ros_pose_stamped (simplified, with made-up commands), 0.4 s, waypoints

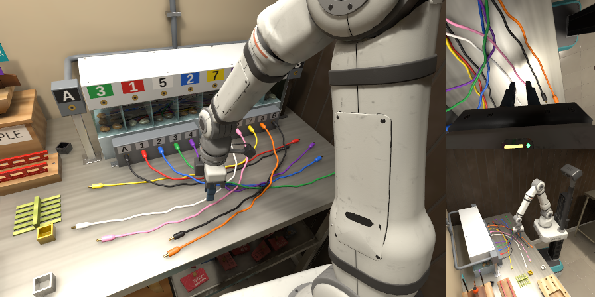R 418 137 76, -6 6 -100, -99 9 6, 21. Base. Camera -1 259 615, 71 -25 -65, -28 -96 7
pose: {position: {x: 0.4178, y: 0.1366, z: 0.0759}, orientation: {x: -0.674, y: 0.738, z: 0.042, w: 0.001}}
gripper: {position: 0.0211}
base: {forward: 0.0000, left: 0.0000, turn_left: 0.000}

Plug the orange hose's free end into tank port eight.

pose: {position: {x: 0.3134, y: 0.2469, z: 0.0480}, orientation: {x: -0.804, y: 0.592, z: 0.062, w: -0.008}}
